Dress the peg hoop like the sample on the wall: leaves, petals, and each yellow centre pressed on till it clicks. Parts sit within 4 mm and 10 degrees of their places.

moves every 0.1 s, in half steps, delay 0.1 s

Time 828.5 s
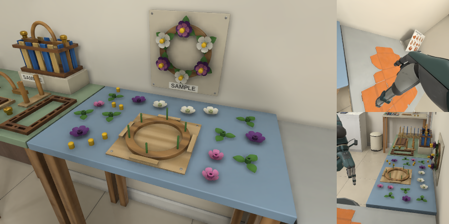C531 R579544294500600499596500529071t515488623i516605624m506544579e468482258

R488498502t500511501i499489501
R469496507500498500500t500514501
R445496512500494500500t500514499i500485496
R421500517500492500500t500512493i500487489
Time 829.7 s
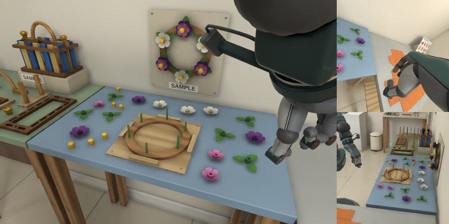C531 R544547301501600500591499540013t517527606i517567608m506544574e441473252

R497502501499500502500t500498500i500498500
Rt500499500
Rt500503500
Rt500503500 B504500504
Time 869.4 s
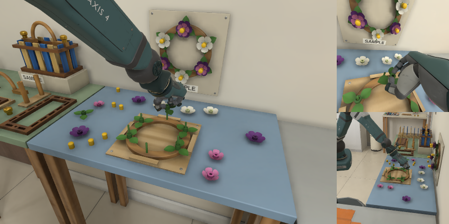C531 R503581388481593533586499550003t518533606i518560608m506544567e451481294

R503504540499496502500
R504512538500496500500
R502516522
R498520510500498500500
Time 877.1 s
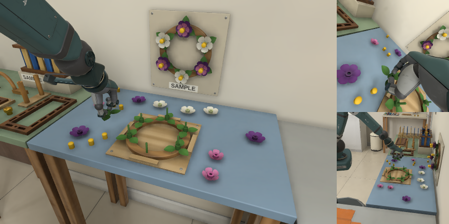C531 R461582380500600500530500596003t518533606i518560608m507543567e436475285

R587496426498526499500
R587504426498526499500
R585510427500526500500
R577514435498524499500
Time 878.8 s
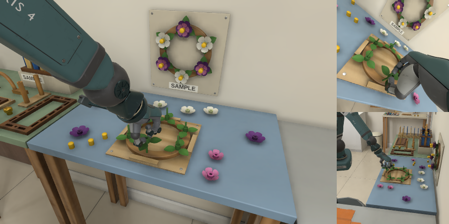C531 R490586354500600500558500582003t518533606i518560608m507543567e439474275

R498538499500498500500
R499538502
R500530500500498500500
R500516500
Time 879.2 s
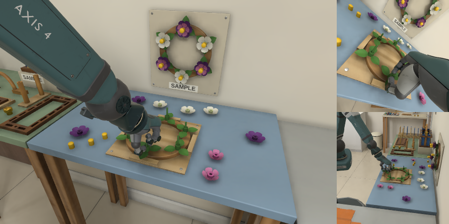C531 R490593354500600500557500582003t518533606i518560608m507543567e442475280

hold
R500500500500500500500
hold
Rt500502500m500501499
Rt500501500i500499500m500500499
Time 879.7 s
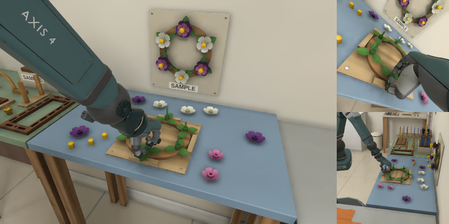C531 R490595354501600500557500582003t518533606i518560608m507543567e443475281

Rt500499500i500501500m500499500
Rt500496501i500503500m500499501
Rt500496500i500503500
hold
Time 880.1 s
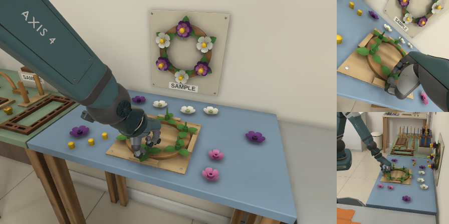C531 R490595354501600500557500582006t518531607i518562608m507543567e443475281

Rt500500499i500502499m500500503
Rm500500505
R500496500t500501500m500501505
R500480500m500501504
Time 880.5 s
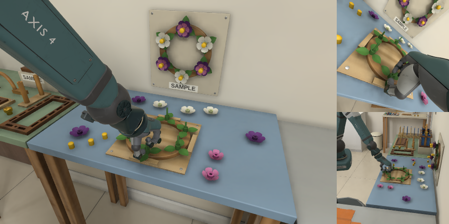C531 R490595354501600500557500582009t518530606i518564608m507543571e443475281

R499462502
R490460504500496500500
R476468512500492500500m500500501
R448474526500484500500
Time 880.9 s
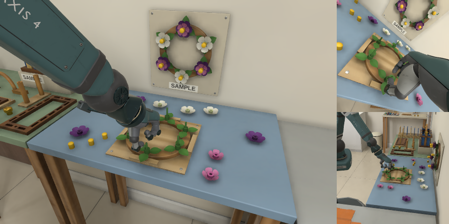C531 R488588355501600499555500583009t518530606i518564607m507544573e440474277

R423476539500476500500
R407482546498470499500
R401490550498468499500
R398500553500470500500
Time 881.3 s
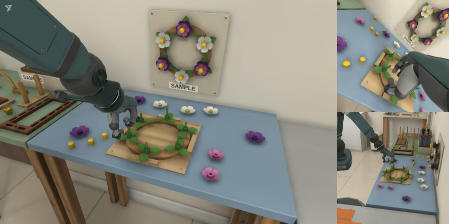C531 R473583362502600499540500592009t518530606i518564607m507544574e436473274

R396510552500470500500
R397520550500470500500
R397526550501470498500
R403534546502474501500
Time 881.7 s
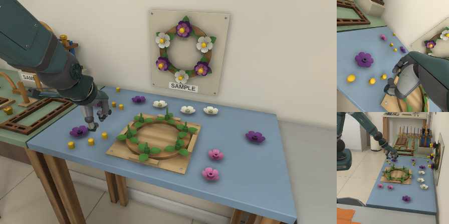C531 R453586372503600499519500598009t518530606i518564607m507544574e434474279

R414536540500478500500
R433532531500484500500
R454522522502490501500
R474512511502494501500
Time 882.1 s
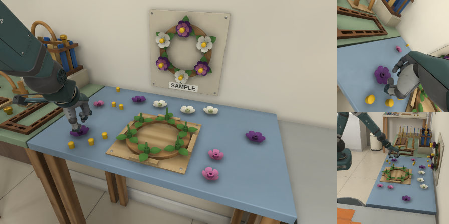C531 R438592380504600499505501600009t518530606i518564607m507544574e433476289

hold
hold
R498500499
R498502499
R500512500
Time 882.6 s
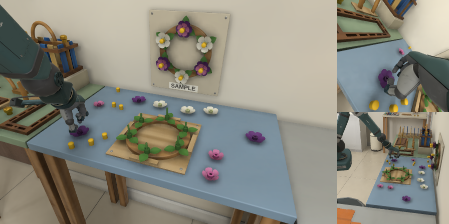C531 R436593381504600500503500600009t518530606i518564607m507544574e432477291

R502522501
R503524499
R501520498
R501514498
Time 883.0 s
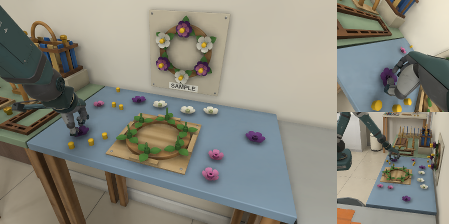C531 R436597381504600500503500600009t518530606i518564607m507544574e432478294

hold
hold
Rt500505500i500496501
hold
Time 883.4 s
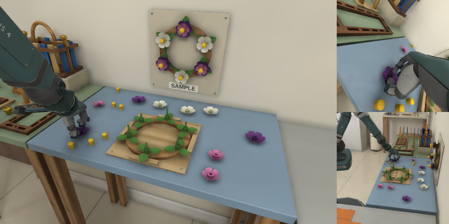C531 R436599380504600500503500600009t518530606i518564607m507544574e432479295

Ri500495500
Ri501495500
Rt500498499i500499499
Rt500500498i500497498m500500498
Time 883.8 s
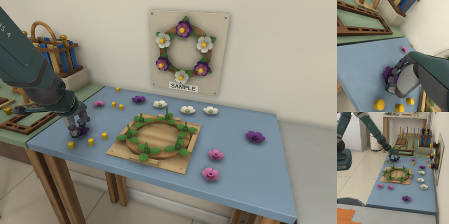C531 R436598380504600500503500600003t518533607i518560608m507544574e432479295

Rt500502498i500498498m500500497
Ri500497499m500500497
Rm500500497
Ri501496499m500500497
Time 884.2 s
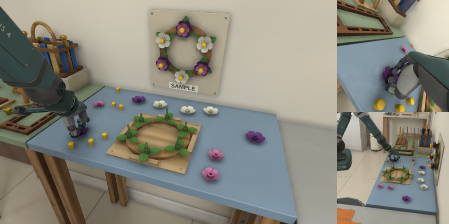C531 R436599380504600500503500600003t517533606i518559607m507544571e432479295

Rm500500497
R502500501m500500497
R509492499500502500500
R520482498500506500500m500500497
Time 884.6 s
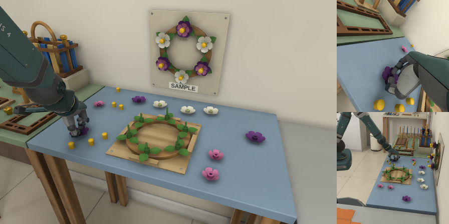C531 R436598380504600500503500600003t518533606i519559608m507544567e432479295

R547470491500512500500
R573462487500518500500
R587458484500522500500
R594458483500522500500
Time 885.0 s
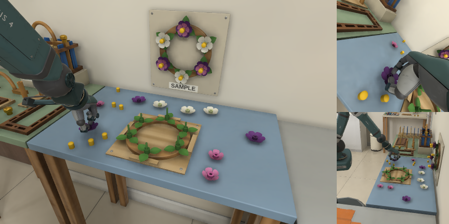C531 R447592379503600500513500599003t518533606i519559608m507544565e434477290

R596460482498522499500
R598460483500524500500
R594462483500522500500
R584466485500518500500
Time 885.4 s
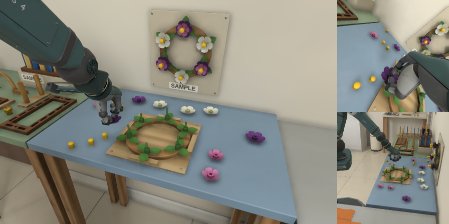C531 R466583375503600499530500595003t518533606i519559608m507544565e437475283

R566474488498514499500
R543484490500508500500
R524492495501504498500
hold
